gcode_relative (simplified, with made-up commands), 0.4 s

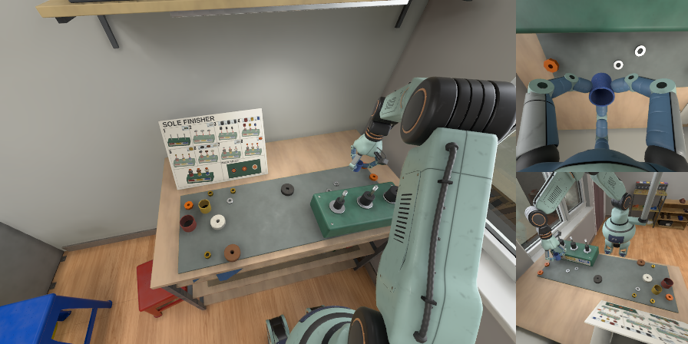R 495 -310 938, 1 0 -100, 53 85 0, 29, tips 0 -24 132, 20 11 132, -19 11 132. Base. Camera 47 194 1534, 63 -13 -76, -21 -98 0

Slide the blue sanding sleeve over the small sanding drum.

G91 G1 X-51.4 Y53.6 Z62.7 A0.0 B0.0 C0.0 S14.6
